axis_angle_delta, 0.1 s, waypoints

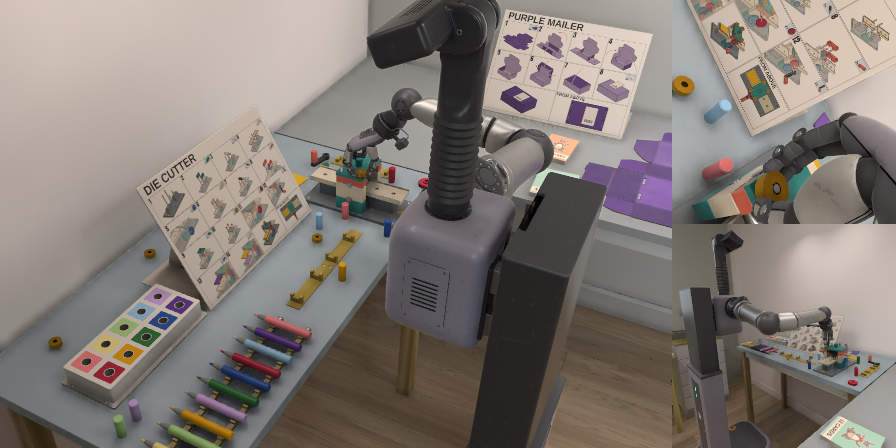R 405 -439 124, 0 0 -100, 94 34 0, 17, tips 11 23 104, 20 51 104, 6 54 105, -8 34 52. Base. Camera -212 837 1007, 38 -71 -59, -88 -47 0

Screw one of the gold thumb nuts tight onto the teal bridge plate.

position: 0.0 0.0 0.0; rotation: 0.00 0.00 -1.00 19.5; gripper: 0.2; thumb: 0.5 2.1 -0.7; index: -0.2 -0.9 -0.3; middle: -0.1 -1.3 -0.6; ring: 0.0 0.0 -0.1
base: 0.0 0.0 0.0
